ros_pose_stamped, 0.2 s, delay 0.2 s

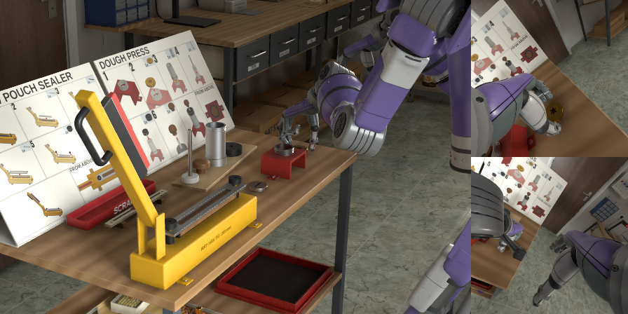R 372 -196 174, 0 0 -100, 100 0 0, 96, tips 15 -12 123, 21 106 124, 4 106 125, -13 107 122. L 457 -64 27, 0 0 -100, -100 0 0, 57, tips 15 -11 124, 23 -83 125, 6 -83 125, -10 -41 66. Base. Camera -506 1616 737, 53 -77 -36, -82 -57 1
right_pose: {position: {x: 0.3718, y: -0.1957, z: 0.1736}, orientation: {x: -0.707, y: -0.707, z: 0.000, w: 0.000}}
right_gripper: {position: 0.0960}
right_thumb: {thumb_x: 0.0149, thumb_y: -0.0120, thumb_z: 0.1231}
right_index: {index_x: 0.0211, index_y: 0.1056, index_z: 0.1242}
right_middle: {middle_x: 0.0039, middle_y: 0.1063, middle_z: 0.1253}
right_ring: {ring_x: -0.0126, ring_y: 0.1067, ring_z: 0.1216}
left_pose: {position: {x: 0.4572, y: -0.0639, z: 0.0273}, orientation: {x: -0.707, y: 0.707, z: 0.000, w: 0.000}}
left_gripper: {position: 0.0570}
left_thumb: {thumb_x: 0.0147, thumb_y: -0.0108, thumb_z: 0.1243}
left_index: {index_x: 0.0235, index_y: -0.0826, index_z: 0.1254}
left_middle: {middle_x: 0.0061, middle_y: -0.0831, middle_z: 0.1251}
left_ring: {ring_x: -0.0101, ring_y: -0.0405, ring_z: 0.0660}
base: {forward: 0.0000, left: 0.0000, turn_left: 0.000}

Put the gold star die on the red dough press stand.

right_pose: {position: {x: 0.3718, y: -0.1956, z: 0.1737}, orientation: {x: -0.707, y: -0.707, z: 0.000, w: 0.000}}
left_pose: {position: {x: 0.4573, y: -0.0641, z: 0.0130}, orientation: {x: -0.707, y: 0.707, z: -0.003, w: -0.002}}
left_gripper: {position: 0.0348}
left_thumb: {thumb_x: 0.0147, thumb_y: -0.0234, thumb_z: 0.1243}
left_index: {index_x: 0.0235, index_y: -0.0700, index_z: 0.1254}
left_middle: {middle_x: 0.0061, middle_y: -0.0706, middle_z: 0.1251}
left_ring: {ring_x: -0.0101, ring_y: -0.0407, ring_z: 0.0662}
